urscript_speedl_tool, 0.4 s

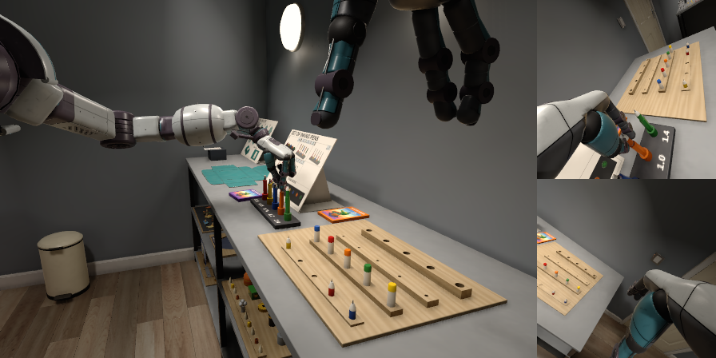R 115 9 314, 0 100 0, 93 0 37, 119, tips 21 -14 152, 30 130 154, 6 130 155. L 40 289 1127, 9 100 -2, -89 9 46, 0, tips 11 -48 153, 33 -64 155, 9 -56 87. Base. Camera 415, 0 23 97, 100 2 0

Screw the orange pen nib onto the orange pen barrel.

speedl(in_tool([0.000, 0.000, 0.000, 0.00, 0.00, 0.00]), a=5) # right
rq_move(0) # right
set_thumb([0.000, 0.000, 0.000]) # right
set_index([0.000, 0.000, 0.000]) # right
set_middle([0.000, 0.000, 0.000]) # right
speedl(in_tool([0.000, 0.000, 0.000, 0.00, 0.00, 0.00]), a=5) # left
rq_move(250) # left
set_thumb([0.010, 0.022, 0.001]) # left
set_index([-0.008, -0.021, 0.001]) # left
set_middle([0.000, 0.000, 0.000]) # left
set_base([0.000, 0.000, 0.000])
